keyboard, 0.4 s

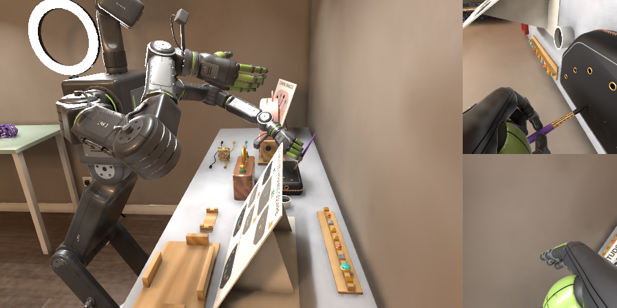R 34 68 854, 63 2 78, 71 38 -59, 96, tips 15 -12 123, 21 106 124, 4 106 125, -13 107 122, -28 104 102. L 257 458 1138, 81 58 -14, 15 3 99, 0, tips 18 -35 106, 19 -54 108, 7 -45 63, -10 -43 56, -22 -42 51. Base. Camera 577, -2 35 94, 100 5 0

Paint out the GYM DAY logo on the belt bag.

R> w1 L> f1 w5
